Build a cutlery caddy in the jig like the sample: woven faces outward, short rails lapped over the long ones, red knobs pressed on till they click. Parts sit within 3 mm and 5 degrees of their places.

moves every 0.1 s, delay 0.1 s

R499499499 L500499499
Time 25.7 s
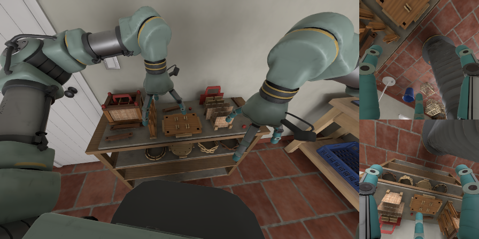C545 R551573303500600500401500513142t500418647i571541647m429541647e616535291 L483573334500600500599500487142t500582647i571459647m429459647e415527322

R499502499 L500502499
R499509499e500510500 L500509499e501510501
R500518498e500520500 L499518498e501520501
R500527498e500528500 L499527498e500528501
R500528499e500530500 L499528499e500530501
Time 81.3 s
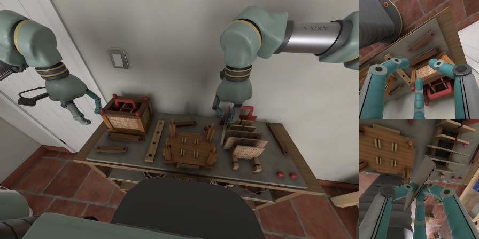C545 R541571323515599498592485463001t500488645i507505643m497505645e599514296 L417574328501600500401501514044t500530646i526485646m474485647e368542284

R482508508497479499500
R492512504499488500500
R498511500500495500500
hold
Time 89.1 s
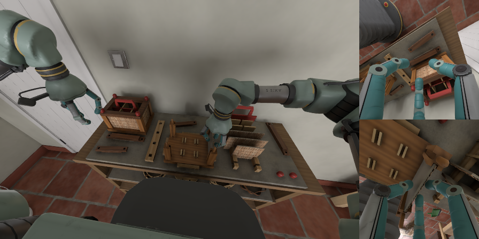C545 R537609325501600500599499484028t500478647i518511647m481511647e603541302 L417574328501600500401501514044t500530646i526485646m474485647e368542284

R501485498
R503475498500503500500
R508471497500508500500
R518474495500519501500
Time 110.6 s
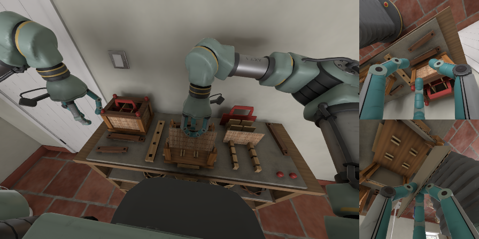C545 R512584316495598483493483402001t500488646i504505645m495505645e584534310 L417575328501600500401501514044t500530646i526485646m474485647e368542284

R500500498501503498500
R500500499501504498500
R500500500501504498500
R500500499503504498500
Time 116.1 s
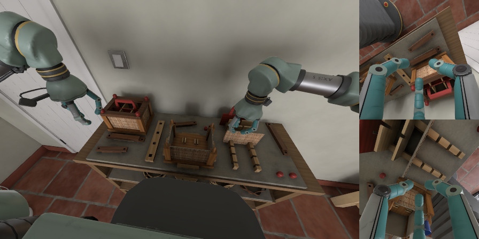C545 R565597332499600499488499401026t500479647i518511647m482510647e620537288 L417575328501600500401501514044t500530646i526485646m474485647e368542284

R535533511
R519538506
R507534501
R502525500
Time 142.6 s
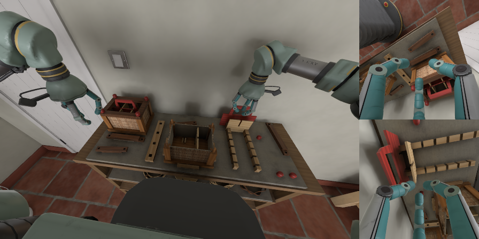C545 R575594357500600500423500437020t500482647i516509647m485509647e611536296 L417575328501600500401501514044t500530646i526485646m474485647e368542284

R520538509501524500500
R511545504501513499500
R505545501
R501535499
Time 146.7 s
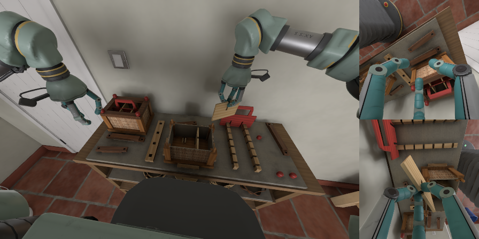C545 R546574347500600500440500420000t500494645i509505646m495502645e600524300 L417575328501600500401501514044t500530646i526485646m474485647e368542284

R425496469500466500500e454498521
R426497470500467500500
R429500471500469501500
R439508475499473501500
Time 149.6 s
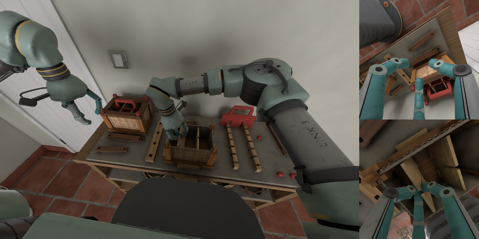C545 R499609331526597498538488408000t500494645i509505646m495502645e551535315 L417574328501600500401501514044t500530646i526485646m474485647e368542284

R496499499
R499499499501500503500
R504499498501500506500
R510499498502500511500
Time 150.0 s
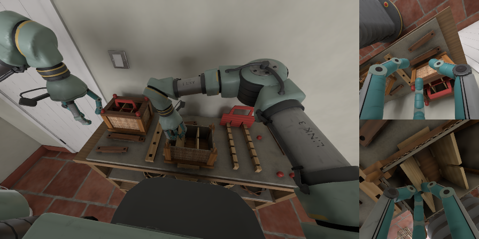C545 R498609331526597498538488408000t500494645i509505646m495502645e549536315 L417574328501600500401501514044t500530646i526485646m474485647e368542284

R514499497502500515500
R517500497502500516500
R516501496502500515500
R513501497501500510500
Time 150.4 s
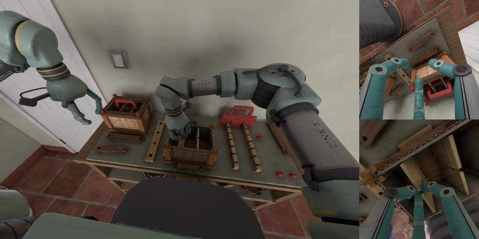C545 R501610331511599500540496408000t500494645i509505646m495502645e562539316 L417574328501600500401501514044t500530646i526485646m474485647e368542285

R508500498501500506500
hold
hold
R501499498
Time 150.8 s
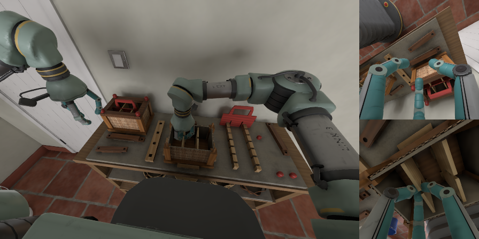C545 R504610330502600502540501408000t500494645i509506646m495502645e571542315 L417574328501600500401501514044t500530646i526485646m474485647e368542284

hold
hold
hold
Rt500521486i471483477m527486477
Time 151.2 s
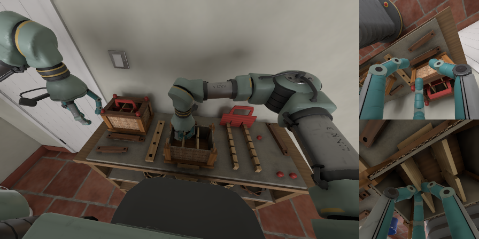C545 R504610330502600502540501408000t500494645i509506646m495502645e571542315 L417574328501600500401501514044t500530646i526485646m474485647e368542284

Rt500508496i489493494m510495494
Rt500499500i501500500m499500500
Rt500498500i501501500m498501500
Rt500497499i502501499m498502499
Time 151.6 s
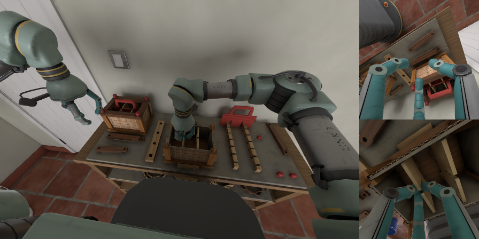C545 R504610330502600502540501408002t500492646i511506647m494502646e571542315 L417574328501600500401501514044t500530646i526485646m474485647e368542284

Rt500497499i502501499m497502499
Rt500488500i509505499m489507500
Rt500487501i510506499m487509501
Rt500490501i507504500m490507501
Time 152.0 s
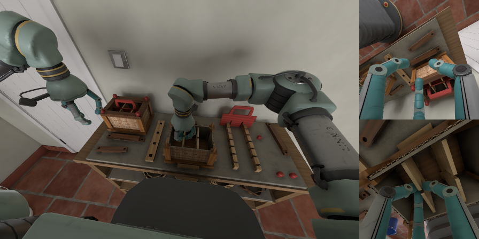C545 R504610330502600502540501408011t500487645i514508646m490504645e571542315 L417574328501600500401501514044t500530646i526485646m474485647e368542284

Rt500496501i502501500m495504501
hold
hold
hold
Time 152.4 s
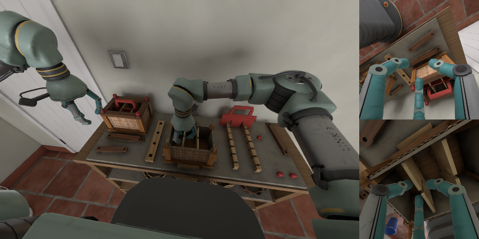C545 R504610330502600502540501408030t500477646i520512646m480511646e571542315 L417574328501600500401501514044t500530646i526485646m474485647e368542284

R501492499
R502484499t500507498i492495497m508495497
R505473501500501500500t500502500i498499500m502499500
R511467503500502500500t500506498i492496497m508496497
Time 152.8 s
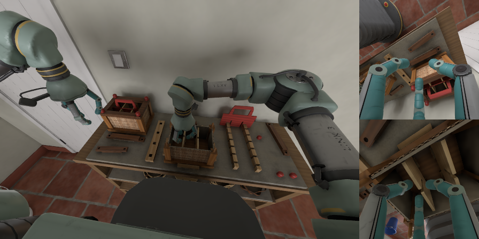C545 R504608330502600502540501408028t500478646i519511646m481511646e571541315 L417574328501600500401501514044t500530646i526485646m474485647e368542284

R525467511500505500500t500513494i484491491m516491491
R541473518500508501500t500501500i499499500m502499500e532488490
R553480524500510501500t500495503i506503504m494503504
R560486527500511501500
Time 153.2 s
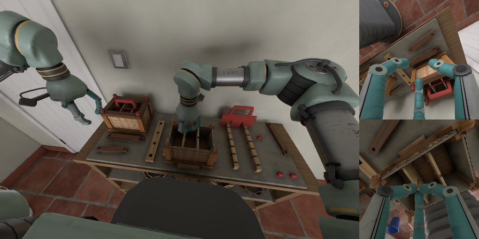C545 R511598333502600502536501407003t500489642i507504640m493504641e577534312 L417575328501600500401501514044t500530646i526485646m474485647e369542285

R561488527500511500500t500495502m493504503
R561489527500512500500
R560490527500512500500
R561490528500512500500
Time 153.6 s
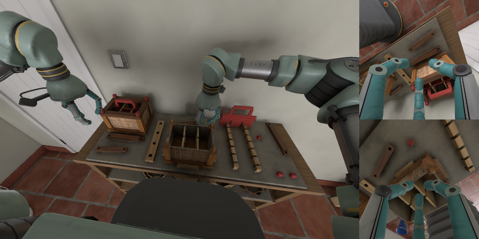C545 R530594343501600501523501403024t500480647i517510647m483510647e591532307 L417574328501600500401501514044t500530646i526485646m474485647e368542284

R562490528500512500500
R562489528500512500500
R561489527500511501500
R561490528500511500500
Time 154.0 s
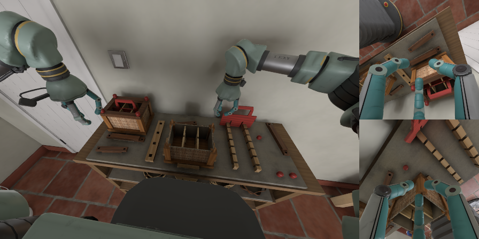C545 R551591353501600500509500400025t500480647i517510647m482510647e600531302 L417575328501600500401501514044t500530646i526485646m474485647e368542284

R561490528500511500500
R559492527500512500500
R553498523500510500500
R544508518500509500500
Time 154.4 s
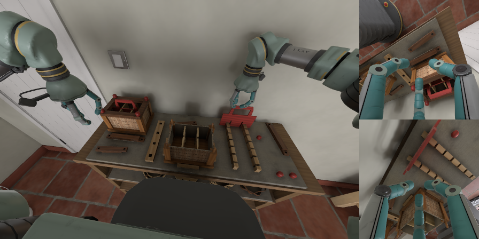C545 R571588363500600500496500400025t500480647i517510647m482510647e603530300 L417575328501600500401501514044t500530646i526485646m474485647e368542284

R528520511
R515528505
R505527501
R502521499
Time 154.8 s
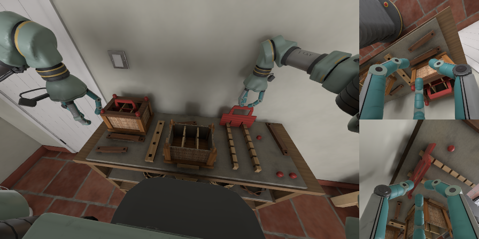C545 R583593368500600499488499401025t500480647i517510647m482510647e603534300 L417575327501600500401501514044t500530646i526485646m474485647e368542284

R500511499
hold
hold
hold
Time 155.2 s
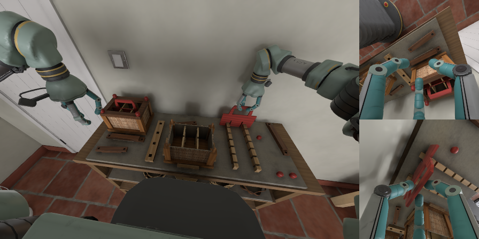C545 R583599369500600499488499401025t500480647i517510647m482510647e604537301 L417575327501600500401501514044t500530646i526485646m474485647e368542284

R501499498t500505500i495497500m504498500
hold
Rt500505500m504498500
Rt500505500i495497500m504497500
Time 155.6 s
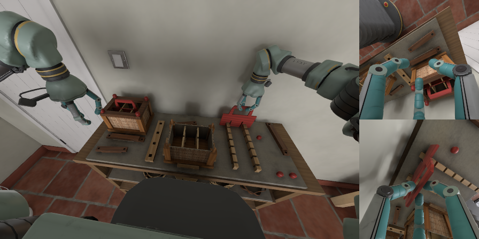C545 R583599368500600500488500401017t500484647i514508647m485509647e604537301 L417575327501600500401501514044t500530646i526485646m474485647e368542284

Rt500505500i495497500m504497500
Rt500505500i495497500m504497500
Rt500500499i494497500m505497500
Rt500502499i498498499m502499499
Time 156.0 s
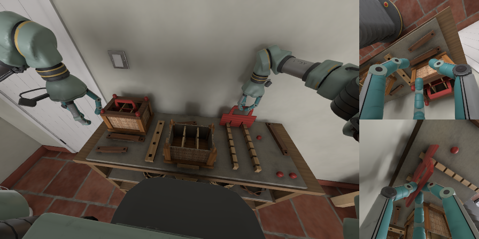C545 R583599368500600500488500401009t500487647i510506648m488507647e604537301 L417575327501600500401501514044t500530646i526485646m474485647e368542284

Rt500514493i484490489m515491490
Rt500526485i473483476m527484478
Rt500533477i467479465m532480468
Rt500531477i469478467m530480470
Ri470478468m531480469
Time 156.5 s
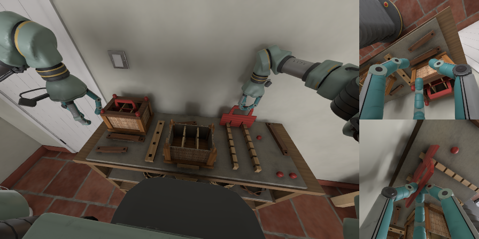C545 R583599368500600500488500401001t500490646i504505645m494505644e604537301 L417575327501600500401501514044t500530646i526485646m474485647e368542284

hold
Rt500530479
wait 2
R500492498
R500483498
R500467499i471477469
R500453498
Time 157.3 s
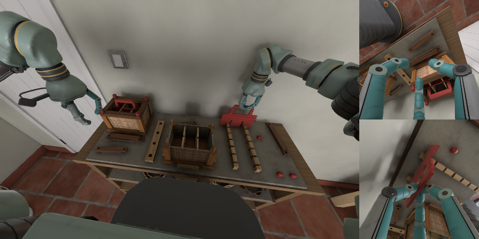C545 R583597368500600500488500401000t500490646i504505645m495505644e604536300 L417575327501600500401501514044t500530646i526485646m474485647e368542284

R499442497
R496438495
R487439490
R476444484
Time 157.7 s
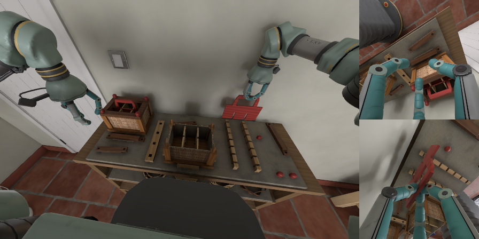C545 R583580368500600500488500401000t500490646i505505645m495505644e601526300 L417574327501600500401501514044t500530646i526485646m474485647e368542284

R462454477500501500500
R453464471t499530478i471476469
R447476467
R445483466
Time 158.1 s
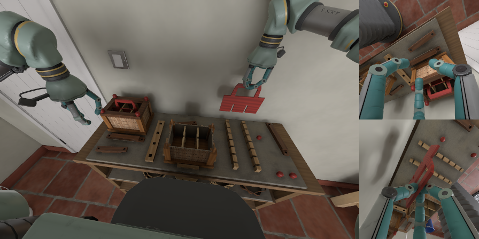C545 R572564362500600500487500401000t500490646i505505645m495505644e598515297 L417575327501600500401501514044t500530646i526485646m474485647e368542284

R443490465
R443494465t499530478i472475470e489500506
R443498465
R443499465500501501500
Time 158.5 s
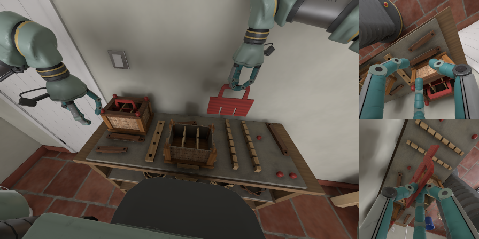C545 R553559351500600500487500401000t500490646i505505645m495505644e596512296 L417575328501600500401501514044t500530646i526485646m474485647e368542284

R443499465
R442499465
R442501464
R444503465t499530478
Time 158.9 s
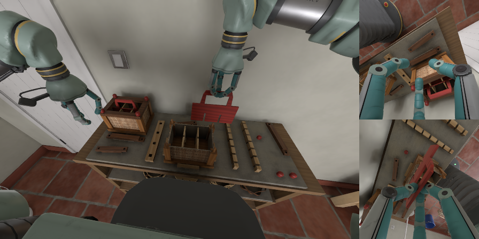C545 R533559340500600501486501401000t500490646i505505645m495505644e590512300 L417574328501600500401501514044t500530646i526485646m474485647e368542284

R452510470t499531478i472475470
R463517477500501500500t499531478
R478520485t499531478i473474470
R490517492t499531478
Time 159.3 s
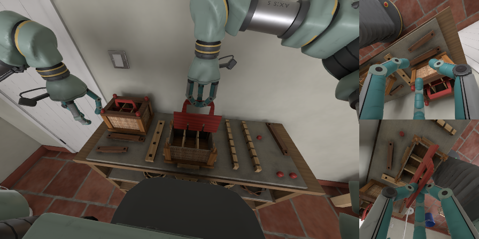C545 R515562330500600500486500401000t500490646i505505645m495505644e581513305 L417574328501600500401501514044t500530646i526485646m474485647e368542284

R498510497t499531477
R501504498t499531477
Rt499531477
Rt498531477
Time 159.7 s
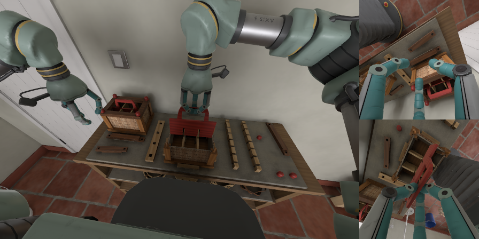C545 R512567328500600500485500401000t500489646i505504645m495505644e579517306 L417574328501600500401501514044t500530646i526485646m474485647e368542284

Rt498531477
Rt498531477
R501499499501502500500t498531477
R501501500501504499500t498531477i473474471
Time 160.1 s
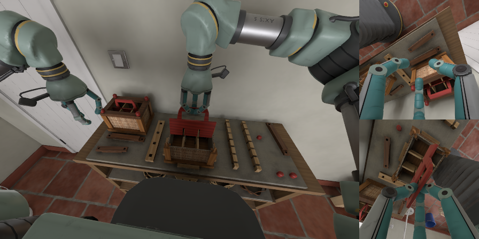C545 R512567328500600500485500401000t500489646i505504645m495505644e579517306 L417574328501600500401501514044t500530646i526485646m474485647e368542284

R501504499501504499500t498531477
R501507499t498531477
R501508499t498531477
R501509499t498531477i473474471
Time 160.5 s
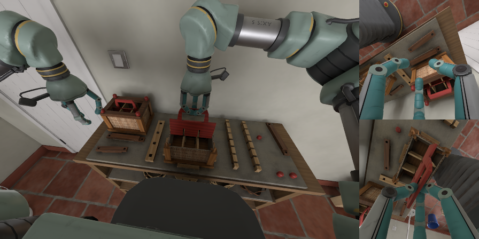C545 R512569328501600501481501402000t500489646i506504645m496505644e579517307 L417574328501600500401501514044t500530646i526485646m474485647e368542284

R501509498t498531477
R501508498t498531477
R501505498t498531476i474474471
Rt498531476
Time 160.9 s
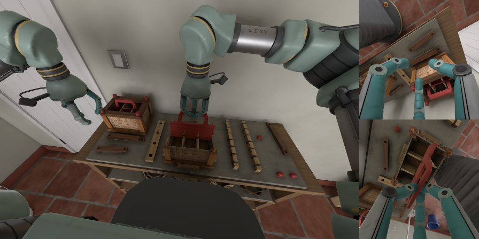C545 R512573328501600501481501402000t500489646i506504645m496505644e579519308 L417574328501600500401501514044t500530646i526485646m474485647e368542284

Rt498531476
Rt498532476
Rt498532476
R501499499t498532476
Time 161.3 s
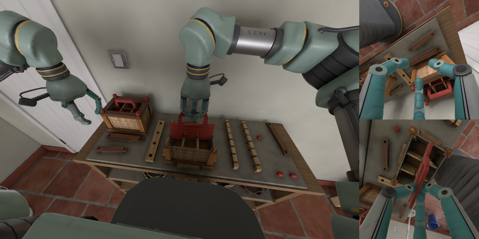C545 R512573328501600501481501402000t500489646i507503645m497505643e579520308 L417574328501600500401501514044t500530646i526485646m474485647e368542284

R501504499t498532476m527480471
R501510499t498532476i472476471
R501519498t498532476
R501527498t498532476m526481472
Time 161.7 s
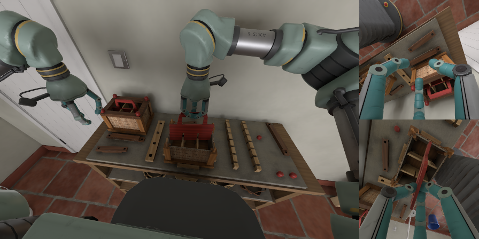C545 R513574328501600502481502402000t500489646i507502645m499505642e579521308 L417574328501600500401501514044t500530646i526485646m474485647e368542285

R500532498t500531478i465482466
R500527500
R500523499
R501524498
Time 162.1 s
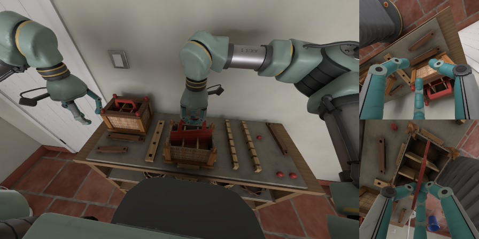C545 R512583328501600501481501402000t500489646i508502645m500505642e580526309 L417575328501600500401501514044t500530646i526485646m474485647e368542284

R501528497
R501533498
R501524500t500524482i464487468m521482477
R501513499t500524482
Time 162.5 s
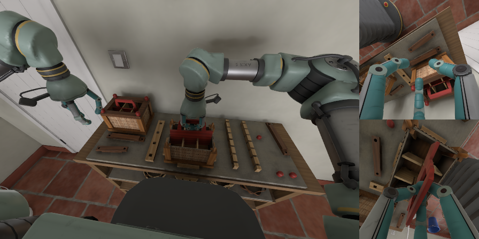C545 R512592328501600501481501402000t500495643i509497644m503504639e580532311 L417574328501600500401501514044t500530646i526485646m474485647e368542285

R501505498t500497503i496506502m490500507
R501498497t500498503i495505502m491499507
Rt500500503
Rt500504501i494504501m498497503
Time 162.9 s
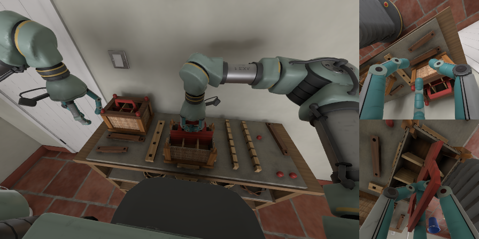C545 R512593328501600501481502402000t500491647i509498646m497505645e580534312 L417574328501600500401501514044t500530646i526485646m474485647e368542285

Rt500504498i492502497m503496498
Rt500517490i476492485m519487486
Rt500526482i467485473m529481473
R501499498500498500500t500519486i473489479m522485480
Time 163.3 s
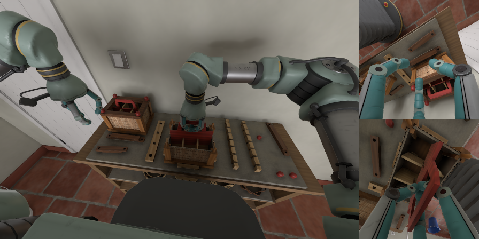C545 R512593328501600501481501402000t500493647i508499646m498504646e580533311 L417574328501600500401501514044t500530646i526485646m474485647e368542285

R501497497499494501500t500502494i491499492m503495493
R502496496499491501500t500485500i510510500m485506501
R502495495499490501500t500482501i514513501m480508503
R502494495499491501500
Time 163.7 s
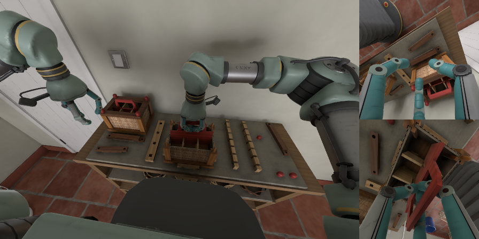C545 R513593327501600500488500401006t500487644i511502644m494505643e581533311 L417574328501600500401501514044t500530646i526485646m474485647e368542284

R502494496499493501500i508508502
R502493497t500498500i502504500
R501491498
R501488498500499500500t500501500
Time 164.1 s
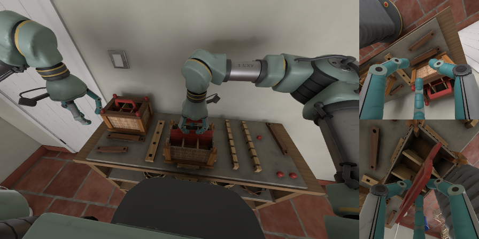C545 R513591327500600499495499400033t500475646i521512647m480512647e582532311 L417574328501600500401501514044t500530646i526485646m474485647e368542284

R501484498
R501483498i499500500
R501483499t500501500i499499500m500499499
R501486499
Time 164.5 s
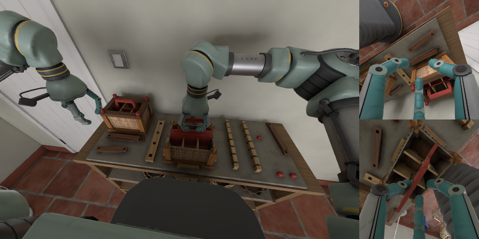C545 R513586326500600499496499400032t500476646i521513646m480512647e581529310 L417574328501600500401501514044t500530646i526485646m474485647e368542284

R501489499
R501492499
hold
hold
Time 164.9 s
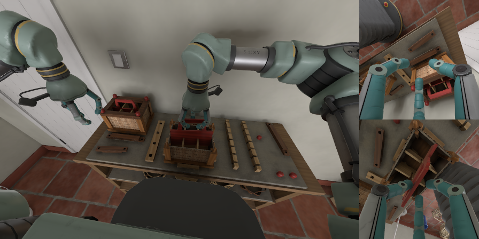C545 R513583327500600499496499400030t500477646i520512646m480511646e581526309 L417574328501600500401501514044t500530646i526485646m474485647e368542284

hold
R500499501497500501500
R500498503495500501500
R501498505493500501500
R501498505493500501500
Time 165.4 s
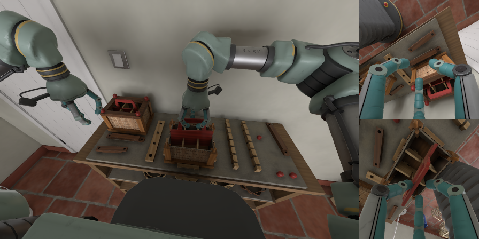C545 R513583327499600497496497400030t500477646i520512646m480511646e581526310 L417574328501600500401501514044t500530646i526485646m474485647e368542285

R501498503495500501500
hold
hold
hold
